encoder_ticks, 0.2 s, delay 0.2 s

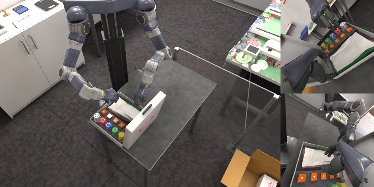R joints 36 48 -56 78 81 -99 -71, 453 -115 177, -7 5 -100, -22 97 7, 35, tips 15 22 124, 23 72 126, 6 72 126, -10 40 66, -22 39 59. L joints 38 32 -63 101 37 -75 -23, 484 70 151, 12 8 -99, -57 82 -1, 47, tips 15 -16 124, 24 -78 126, 7 -78 126, -10 -40 66, -22 -39 59. Torso joints 666. Base. Camera 1261 -113 1284, -59 13 -80, 25 97 -2
2453,2596,1414,2940,2972,921,1244,35,15,22,124,23,72,126,6,72,126,-10,40,66,-22,39,59,2481,2407,1329,3194,2468,1192,1785,47,15,-16,124,24,-78,126,7,-78,126,-10,-40,66,-22,-39,59,666,0,0,2048

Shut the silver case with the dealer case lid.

2441,2630,1447,2953,2989,953,1388,38,15,21,124,23,73,126,6,72,126,-10,40,66,-21,39,59,2670,2313,1301,3315,2485,1095,1667,55,15,-12,124,24,-81,126,7,-81,126,-10,-40,66,-21,-39,59,666,0,0,2048
